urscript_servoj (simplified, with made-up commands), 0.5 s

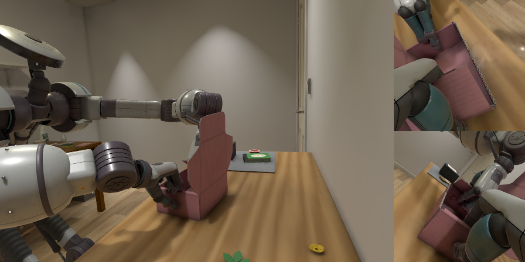R joints 98 56 -71 101 117 -42 -56, 748 -129 47, 20 35 -91, 16 91 39, 0, tips 21 49 151, 24 74 154, 9 56 79. L joints 114 29 -79 84 91 -86 -38, 777 62 58, 2 40 -91, 4 91 40, 1, tips 17 -34 153, 29 -54 152, 7 -56 138. Torso joints 365. Base. Camera 1033 -727 351, -32 93 -16, 95 32 -6
right: servoj([1.7086, 0.9790, -1.2402, 1.7628, 2.0446, -0.7391, -0.9860])
right: rq_move(255)
right: set_thumb([0.021, 0.049, 0.151])
right: set_index([0.024, 0.074, 0.154])
right: set_middle([0.009, 0.056, 0.079])
left: servoj([1.9905, 0.5074, -1.3817, 1.4738, 1.5829, -1.5011, -0.6663])
left: rq_move(252)
left: set_thumb([0.017, -0.034, 0.153])
left: set_index([0.029, -0.054, 0.152])
left: set_middle([0.007, -0.056, 0.138])
set_torso([0.365])
set_base([0.000, 0.000, 0.0000])

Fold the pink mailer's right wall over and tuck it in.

right: servoj([1.7027, 0.9694, -1.2665, 1.7418, 2.0595, -0.7305, -1.0132])
right: set_thumb([0.022, 0.049, 0.151])
right: set_index([0.025, 0.069, 0.152])
right: set_middle([0.009, 0.056, 0.078])
left: servoj([1.9975, 0.5014, -1.3903, 1.4664, 1.5709, -1.5101, -0.6624])
left: rq_move(255)
left: set_thumb([0.024, -0.065, 0.143])
left: set_index([0.028, -0.038, 0.143])
left: set_middle([0.007, -0.051, 0.136])
set_torso([0.363])
set_base([0.000, 0.000, 0.0001])
